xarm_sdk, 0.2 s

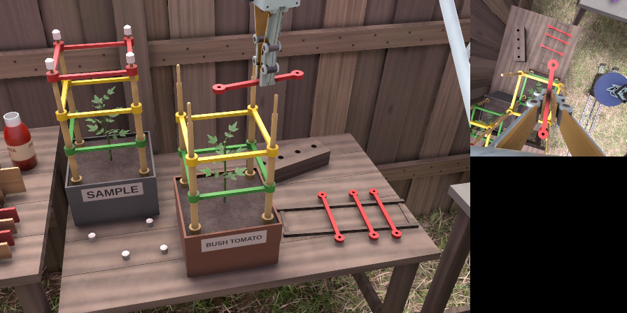R 534 -723 537, 0 -2 -100, -66 75 -2, 10. Base. Camera 289 210 1000, 26 -77 -58, -95 -33 1
arm.set_servo_cartesian([534.0, -723.1, 536.8, -179.0, -0.7, -139.0])
arm.set_gripper_position(51)
base.move(0.0, 0.0, 0.0)

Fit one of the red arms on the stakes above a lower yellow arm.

arm.set_servo_cartesian([541.1, -681.5, 553.2, -180.0, 0.0, -145.3])
arm.set_gripper_position(0)
base.move(-0.1, 0.0, 0.0)
